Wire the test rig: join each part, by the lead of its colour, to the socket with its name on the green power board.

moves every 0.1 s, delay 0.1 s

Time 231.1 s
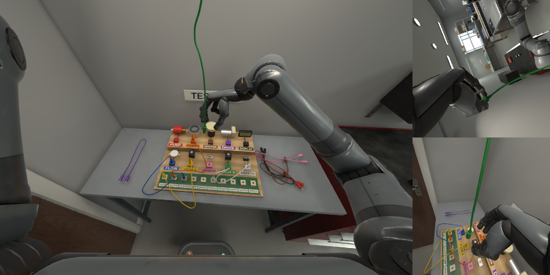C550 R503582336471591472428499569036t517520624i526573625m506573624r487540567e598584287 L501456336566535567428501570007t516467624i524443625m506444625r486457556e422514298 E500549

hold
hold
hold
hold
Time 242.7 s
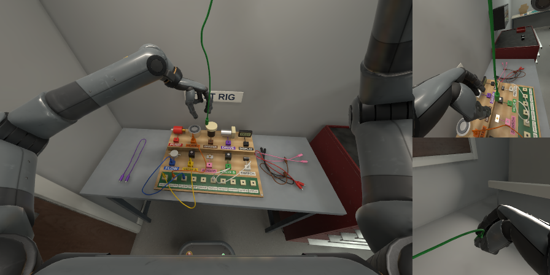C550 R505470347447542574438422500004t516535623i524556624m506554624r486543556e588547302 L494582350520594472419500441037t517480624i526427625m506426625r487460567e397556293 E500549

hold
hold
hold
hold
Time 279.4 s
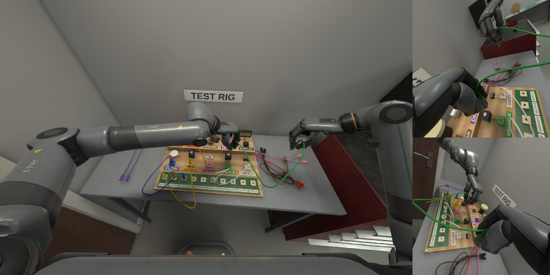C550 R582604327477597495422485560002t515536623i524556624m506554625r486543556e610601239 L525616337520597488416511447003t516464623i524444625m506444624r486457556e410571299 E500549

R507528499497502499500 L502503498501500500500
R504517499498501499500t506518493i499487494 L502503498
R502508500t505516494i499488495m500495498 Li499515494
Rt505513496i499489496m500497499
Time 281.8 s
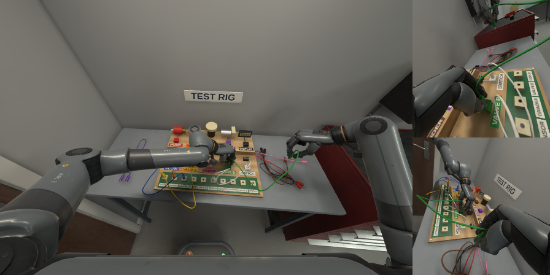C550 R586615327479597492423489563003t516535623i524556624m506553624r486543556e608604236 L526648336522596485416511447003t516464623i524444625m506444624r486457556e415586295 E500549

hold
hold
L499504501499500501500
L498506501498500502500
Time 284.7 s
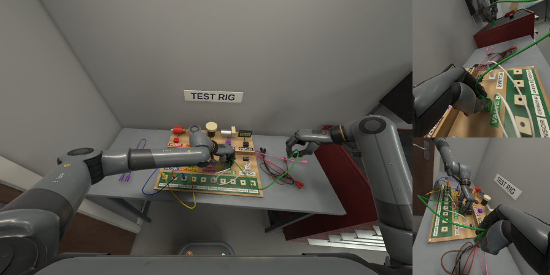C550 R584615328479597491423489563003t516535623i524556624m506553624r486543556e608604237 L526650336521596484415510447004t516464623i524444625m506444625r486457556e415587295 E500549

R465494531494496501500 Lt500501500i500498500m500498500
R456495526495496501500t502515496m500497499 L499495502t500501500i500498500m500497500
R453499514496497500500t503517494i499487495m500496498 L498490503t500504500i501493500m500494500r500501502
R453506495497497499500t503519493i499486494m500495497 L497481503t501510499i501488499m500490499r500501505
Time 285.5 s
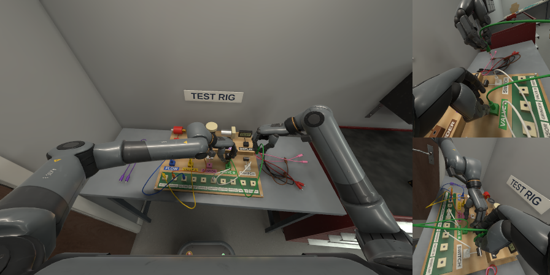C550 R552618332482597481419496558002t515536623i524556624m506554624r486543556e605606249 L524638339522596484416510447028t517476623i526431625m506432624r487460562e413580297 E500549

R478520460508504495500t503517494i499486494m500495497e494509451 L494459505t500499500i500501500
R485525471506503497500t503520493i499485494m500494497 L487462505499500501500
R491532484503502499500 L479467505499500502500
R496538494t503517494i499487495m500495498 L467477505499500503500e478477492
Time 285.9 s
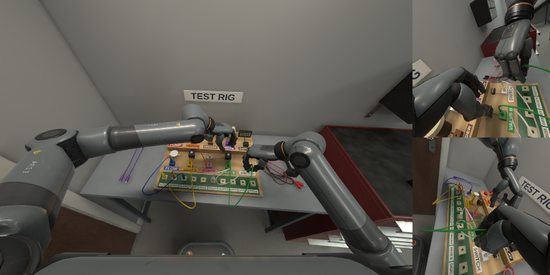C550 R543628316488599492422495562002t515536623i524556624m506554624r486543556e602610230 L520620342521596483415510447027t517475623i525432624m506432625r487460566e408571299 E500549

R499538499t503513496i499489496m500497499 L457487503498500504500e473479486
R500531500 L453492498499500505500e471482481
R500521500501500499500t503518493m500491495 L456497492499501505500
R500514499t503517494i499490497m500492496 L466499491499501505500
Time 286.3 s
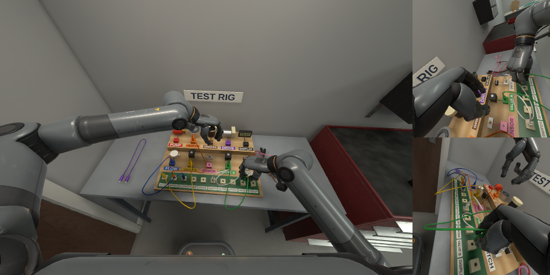C550 R542643315488599493422495563003t516535623i524556625m506554625r486543556e600611223 L503612342516597482415504447027t517475623i525432624m506432625r487460566e397562292 E500549

R501509499 L479500493
R501506500 L491501497500500502500
R501506500t503518494i499489496
Rt503520493i499488495m500491495 L500500500
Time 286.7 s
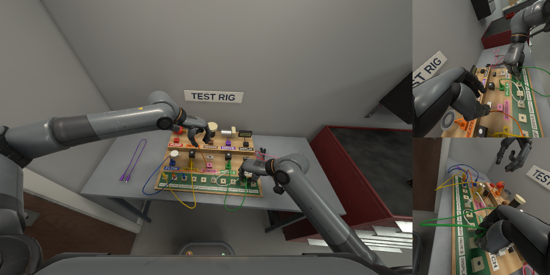C550 R542647315488599494422495563002t516536623i524557625m506553624r486543556e599611222 L493612339512598482415501448027t517475623i525432624m506432625r487460566e392559288 E500549

Rt503522492i499486495m500490495
Rt503523491
hold
Ri499485494m500489494
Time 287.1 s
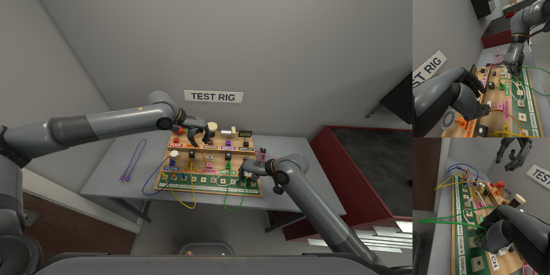C550 R542647315488599494422495563002t516537623i524557625m506553624r486543556e599611222 L493612339511598482415500448027t517475623i525432624m506432625r487460566e391559287 E500549

hold
R501505497502500502500
R502507495504500504500
R503508495504500503500
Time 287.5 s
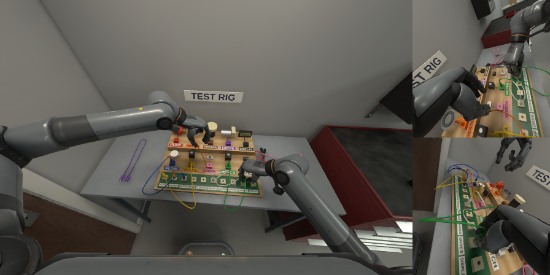C550 R542648315487599496422493562002t516536623i524557625m506553624r486543556e599611221 L493612339511598482415500448027t517475623i525432624m506432625r487460566e391559287 E500549

R502509496
R502510496500500500500
R501509497
R502510496
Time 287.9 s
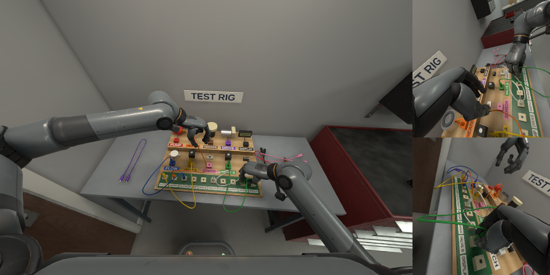C550 R542649314484599501423487562002t516537623i524557625m506553624r486543556e598611217 L493612339511598482415500448027t517475623i525432624m506432625r487460566e391559287 E500549

R502511496 L501500500
R502513497
R501514497
R501500501500500500500
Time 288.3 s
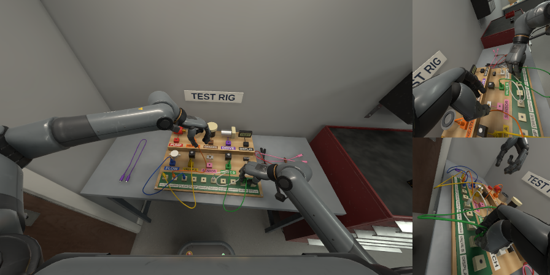C550 R542649315484599502423486562001t516537623i524557625m506553624r486543556e598611217 L493612339511598482415500448027t517475623i525432624m506432625r487460566e392559288 E500549

hold
hold
hold
hold
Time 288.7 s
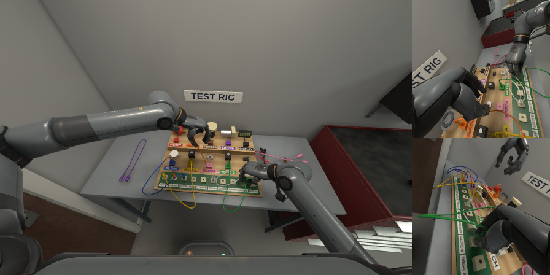C550 R542649314484599502423486562001t516537623i524557626m506553624r486543556e598611216 L493612339511598482415500448027t517475623i525432624m506432625r487460566e391559287 E500549

hold
R501499500
R501498500
Rt503519493i499486495m500491495
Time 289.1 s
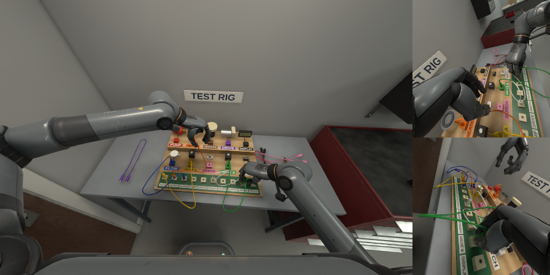C550 R542649314484599502423486562001t516537623i524557626m506553624r486543556e598611216 L493612339511598482415500448027t517475623i525432624m506432625r487460566e391559287 E500549

Rt503521492i499485495m500490495
Rt503522491i499485494m500489494
Ri499484494
Rm500489494 Lt500503500i500496500m500496500
Rt502515494i499490496m500495496r500499503 L500499501t500505500i500495500m500495500
R500498500t501502499i500501499m500505499r500497506 L500497502
Rt500492500i501509500m500512500r500499506 L501496503
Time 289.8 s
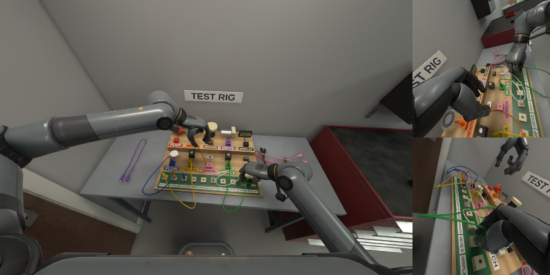C550 R542649314484599502423486562001t517537623i524558626m506553624r486543557e598611216 L493612339511598482415500448032t517477623i526429624m506429625r487460566e391559287 E500549

Rt500490500i501508499m500513500r500499506 L501496503499499499500m500499500
R501494501t500490501i501507499m500511501r500500506 L500497503
R502489502t500495500i500502499m500504500 L499496504
R503481504t500499501m500500501 L500494505
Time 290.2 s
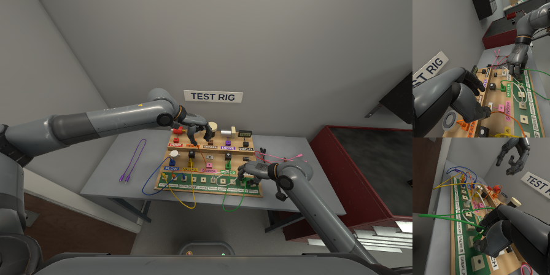C550 R542647315484599502423486562021t517528623i525566625m506566624r487540565e599611217 L493611341512597481415500447037t517480623i526427624m506427625r487460566e392558288 E500549

R505472505t500501500 L500492505499499499500
R507465507m500499500 L500491506
R507461508 L499490507499499499500
R507459508 L500489507499499499500
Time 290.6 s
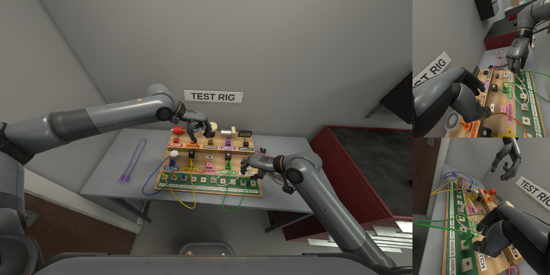C550 R544638316484599502423486562022t517527624i525566624m506566625r487541567e602609220 L493608343513597480416500446037t517480623i526427624m506427625r487460566e392557289 E500549

R507461508499500500500e507497520 L500490508499499499500
R513469515497501501500 L499489508499499499500
R520478524495501502500 L499487507498499499500
R528486532494502503500 L499486507498499499500
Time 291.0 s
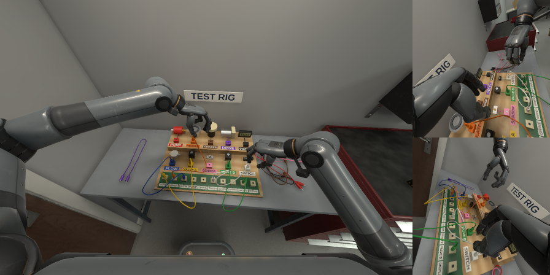C550 R549620322484599501423487563022t517528624i525566624m506566624r487541567e605607230 L493602346515597479416501445037t517480623i526427624m506427625r487460566e393556290 E500549

R534492538493504503500 L499486507498499499500
R539495538494507502500 L498485508
R543496535495509500500 L498484507499499499500
R545500531497511499500 L498485506498499499500
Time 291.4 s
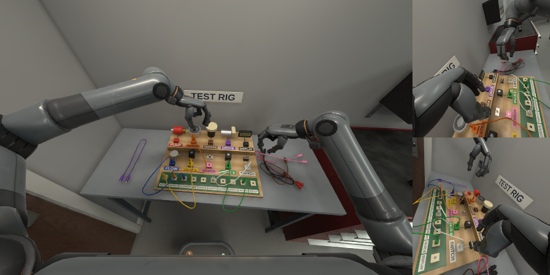C550 R563615336480598492428490568022t517528624i525566624m506566624r487541567e608603244 L492596349517596477417501444037t517480623i526427624m506427625r487460566e394554291 E500549

R546504526498513497500 L497485505499499499500
R548510520498515496500 L497487504499499499500
R549514515499517495500 L497488503
R549519509500518494500 L498488502499499500500
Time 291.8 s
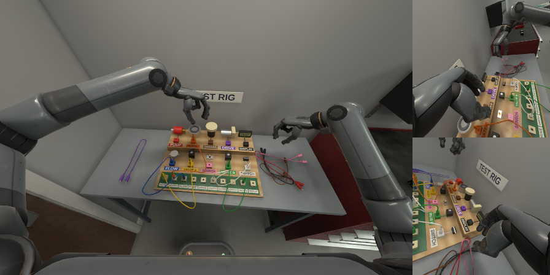C550 R583617348481598491442496581022t517528624i525566624m506566624r487541567e610599250 L491590352519595475418501443037t517480623i526427624m506427625r487460566e395553291 E500549

R548523503500518493500 L498488503498499500500e502492502
R547525498500518493500 L498489503
R547526494501518493500 L498490502499500499500
R547527490501518493500e498509480 L498492501
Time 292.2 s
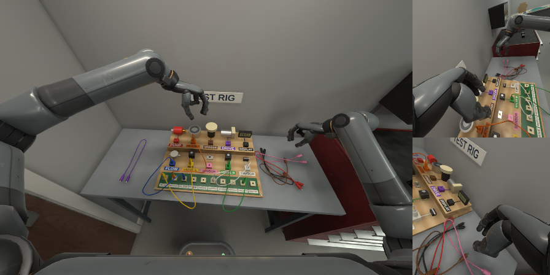C550 R604626351487599495465500594022t517528624i525566624m506566624r487541567e611599245 L490585353519594473419500442037t517480623i526427624m506427625r487460566e396551292 E500549

R546527488501517493500 L498494501
R543526486501517493500 L499495501499499500500
R539523486502515494500 L499495501
R529518488502511495500 L499495500
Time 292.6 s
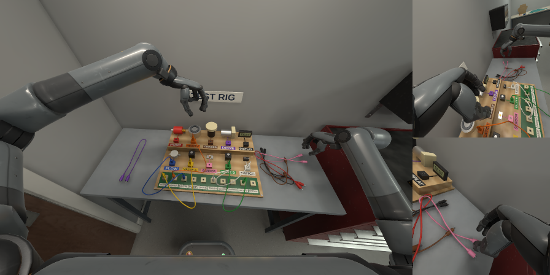C550 R625637346496600498491501600022t517528624i525566624m506566624r487541567e611601237 L490582353520594472419500441037t517480623i526427624m506427625r487460566e396550292 E500549

R518511492501507496500 L499495500
R509506495500504498500
hold
hold
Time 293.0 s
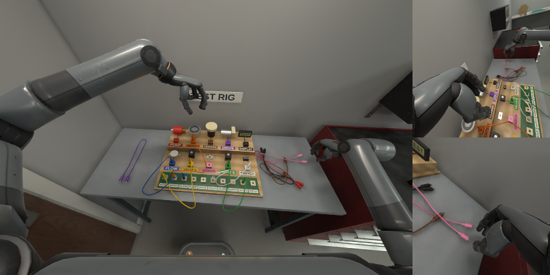C550 R634642343500600500503500600022t517528624i525566624m506566624r487541567e609603233 L489580354520594472419500441037t517480623i526427624m506427625r487460566e396549292 E500549

hold
hold
R497505502
R494512504
R491519507
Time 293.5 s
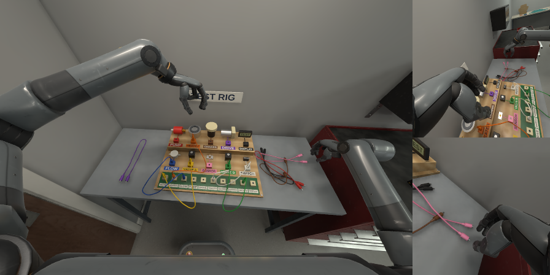C550 R634644343500600500503500600022t517528624i525566624m506566624r487541567e609603233 L489580353520594472419500441037t517480623i526427624m506427625r487460566e396549292 E500549

R489524508
R491525506
R494522503
R497516501
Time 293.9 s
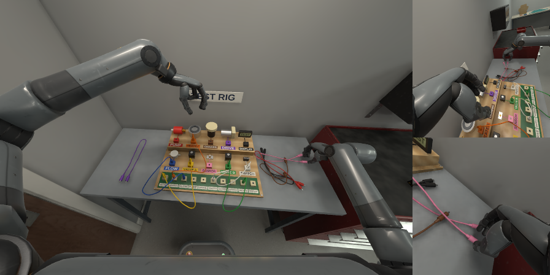C550 R630652346500600500503500600022t517528624i525566624m506566624r487541567e606606236 L489580353520594472419500441037t517480623i526427624m506427625r487460566e396549292 E500549

R500511500
R500507500
R500504500
hold
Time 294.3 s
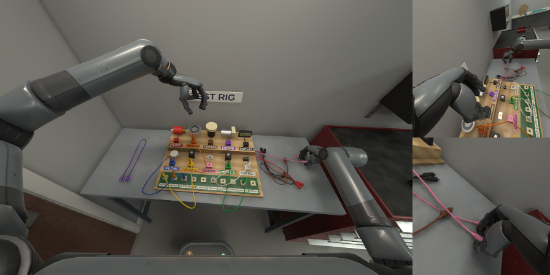C550 R629659346500600500503500600022t517528624i525566624m506566624r487541567e605608236 L489580353520594472419500441037t517480623i526427624m506427625r487460566e396549292 E500549

hold
hold
Rt500502500i500498500m500497500
Rt500504500i500496500m500495500
hold
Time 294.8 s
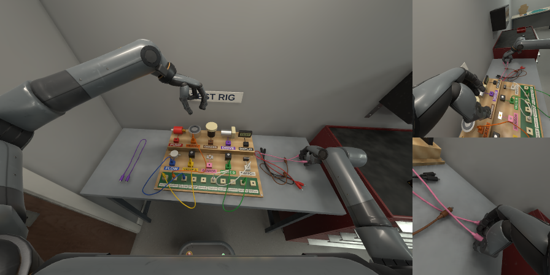C550 R629659347500600500503500600021t517528623i525566624m506565624r487541567e605608237 L489580353520594472419500441037t517480623i526427624m506427625r487460566e396549292 E500549

Rt500505500i500496500m500495500
Rt500505500i500496500m500495500 L500500501
Rt500505500i500496500m500495500
Rt500506500i500496500m500495500
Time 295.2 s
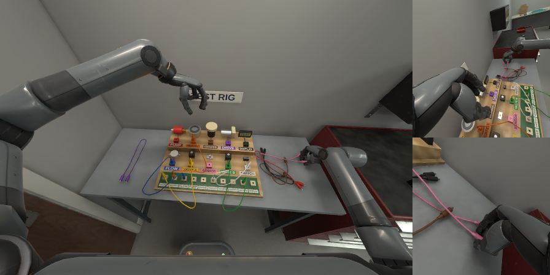C550 R629659347500600500503500600013t517531624i525562624m506560625r487541567e605608237 L489580354520594472419500441037t517480623i526427624m506427625r487460566e396549292 E500549

Rt500501500i500496500m500501500
Rt500503499i500499500m500499499
Rt501509497i500498499m500496498r500500499
Rt501514496i500496498m500493497r500500497
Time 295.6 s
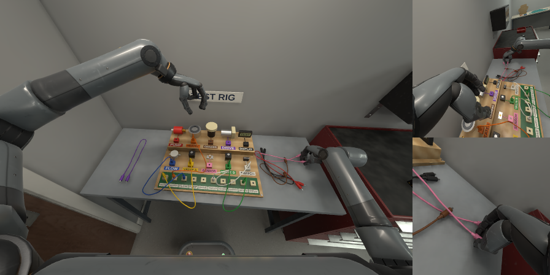C550 R629658347501600500503500600010t516532624i524558625m506558625r487541567e605608237 L489580354520594472419500441037t517480623i526427624m506427625r487460566e396549292 E500549

Rt502518495i499493498m500492497
Ri499493498r500500497
Rt502516495r500500497
Rm500492496r500500497
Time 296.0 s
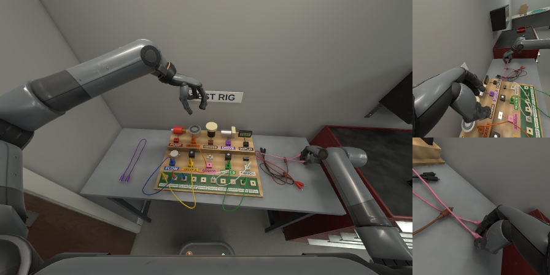C550 R629659347501600500503500600007t517534624i525558625m506557625r487541564e605608237 L489580354520594472419500441037t517480623i526427624m506427625r487460566e396549292 E500549

R500502500r500500497
hold
Rr500500497
hold
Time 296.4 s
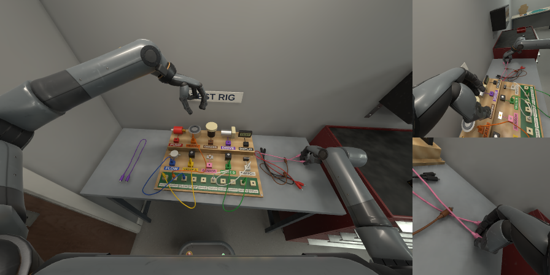C550 R629659347501600501503499600007t517534624i525558625m506557625r487541560e605608237 L489580354520594472419500441037t517480623i526427624m506427625r487460566e396549292 E500549

R500501500
R499498500501499500500i499493497r500501498
R498494500501498499500
R497487501502497498500
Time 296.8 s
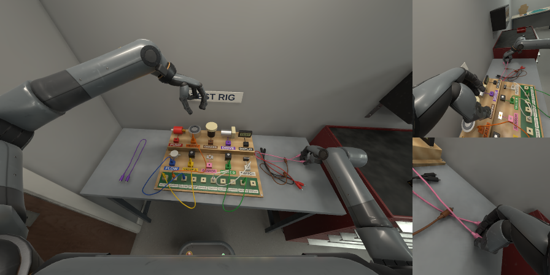C550 R629658346501600501502499600007t517534624i525558625m506557625r487541557e605608236 L489580354520594472419500441037t517480623i526427624m506427625r487460566e396549292 E500549

R494481502503495497500t501515495r500501499
R491475502504493496500
R490470503506491495500
R487464504507489494500
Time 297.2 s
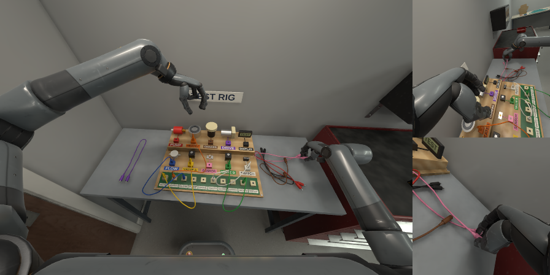C550 R626649347506600507493494600007t517534624i525558624m506557625r486542556e606606234 L489580354520594472419500441037t517480623i526427624m506427625r487460566e396549292 E500549

R484459505508487493500
R483456504508486492500
R482453505509486491500
R482452505509486491500
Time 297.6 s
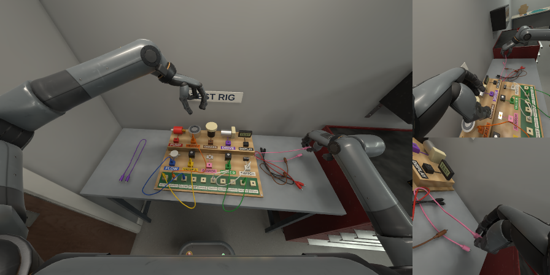C550 R620631350515597521473484595007t517534624i525558624m506557625r486542556e610603230 L489580354520594472419500441037t517480623i526427624m506427625r487460566e396549292 E500549

R483451505509486492500
R483451505509486492500
R483451505510486491500
R483450505510486491500
